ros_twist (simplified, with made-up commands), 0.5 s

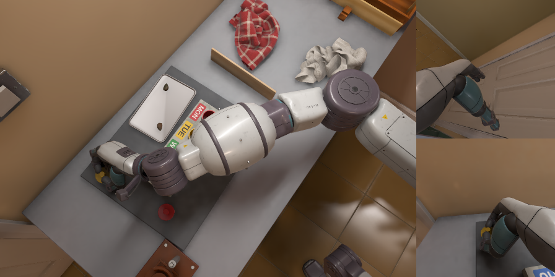R 837 367 20, 7 57 -82, 100 -8 3, 3, tips 25 42 133, 26 76 135, 8 54 93. L 492 656 439, 92 36 -18, 40 -81 43, 119, tips 21 14 152, 30 -130 154, 6 -130 154. Base. Camera 551 271 870, 22 -22 -95, -62 -78 4

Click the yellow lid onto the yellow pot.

right_twist: {linear: {x: -0.024, y: -0.085, z: 0.053}, angular: {x: 0.00, y: 0.00, z: -0.06}}
right_gripper: {position: 0.000}
right_thumb: {thumb_x: 0.002, thumb_y: 0.008, thumb_z: -0.004}
right_index: {index_x: 0.004, index_y: -0.014, index_z: -0.005}
right_middle: {middle_x: 0.000, middle_y: -0.002, middle_z: -0.009}
left_twist: {linear: {x: 0.000, y: 0.000, z: 0.000}, angular: {x: 0.00, y: 0.00, z: 0.00}}
left_gripper: {position: 0.119}
left_thumb: {thumb_x: 0.000, thumb_y: 0.000, thumb_z: 0.000}
left_index: {index_x: 0.000, index_y: 0.000, index_z: 0.000}
left_middle: {middle_x: 0.000, middle_y: 0.000, middle_z: 0.000}
cmd_vel: {linear: {x: 0.000, y: 0.000}, angular: {z: 0.000}}
